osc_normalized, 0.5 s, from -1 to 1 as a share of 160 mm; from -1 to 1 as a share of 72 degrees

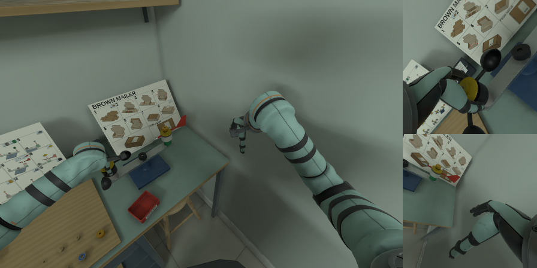R 453 -215 302, -1 0 -100, 100 -2 -1, 81, tips 13 -10 103, 18 89 104, 3 90 105. L 545 264 139, 0 1 -100, -90 -44 0, 46, tips 13 -10 105, 20 -69 105, 5 -69 105. Base. Camera 101 -17 685, 71 -15 -68, -20 -98 1

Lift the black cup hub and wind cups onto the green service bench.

[0.000, 0.000, 0.000, 0.000, 0.000, 0.000, -1.00, 0.000, 0.000, 0.000, 0.000, 0.000, 0.000, 0.000, 0.000, 0.000, 0.001, 0.002, 0.274, 0.000, 0.000, 0.000, 0.21, 0.000, 0.000, 0.000, 0.000, 0.000, 0.000, 0.000, 0.000, 0.000, 0.000, 0.000, 0.000]
